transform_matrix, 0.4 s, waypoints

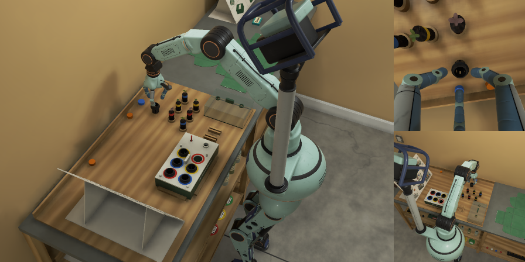R 601 -35 957, 1 0 -100, 66 75 0, 51, tips 0 -34 147, 29 17 147, -29 17 147. Base. Camera -213 1238 2313, 29 -63 -72, -90 -44 2
matrix: -0.748 0.663 0.006 0.601 0.663 0.748 -0.001 -0.035 -0.005 0.003 -1.000 0.957; gripper: 0.051; thumb: 0.000 -0.034 0.147; index: 0.029 0.017 0.147; middle: -0.029 0.017 0.147
base: 0.000 0.000 0.000

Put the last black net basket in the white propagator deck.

matrix: -0.748 0.663 0.004 0.603 0.663 0.748 -0.001 -0.034 -0.004 0.002 -1.000 0.923; gripper: 0.042; thumb: 0.000 -0.029 0.146; index: 0.023 0.014 0.146; middle: -0.024 0.014 0.146
